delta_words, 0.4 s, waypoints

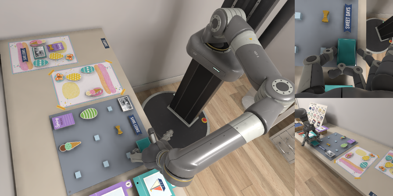R 130 781 316, -22 83 50, 91 -1 42, 62, tips 0 -33 176, 30 126 155, 0 53 178, -30 -25 119. Camera 1631, 14 80 59, 98 -18 0

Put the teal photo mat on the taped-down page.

R right 1 down 1 tipaway 0 close 7t500500500i500500500m500493500r500500500
